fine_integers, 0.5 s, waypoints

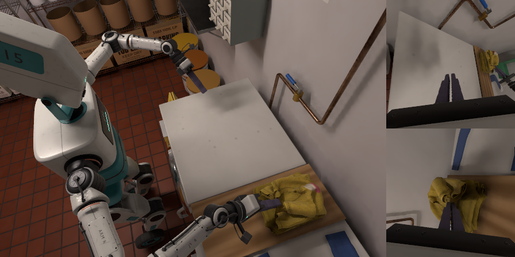R 609 -485 99, 86 -6 -51, -50 4 -86, 4. L 590 115 134, 33 -65 -68, -1 -73 69, 6. Base. Camera 333 -638 947, 13 57 -82, 92 -37 -11
60926,-48536,9897,-15381,16567,-9479,355,59007,11523,13439,23557,1454,4057,642,0,0,0

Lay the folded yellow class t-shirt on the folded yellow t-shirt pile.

60250,-48494,8529,-15357,16510,-9567,174,59033,11526,13420,23557,1455,4055,821,-8,2,-3
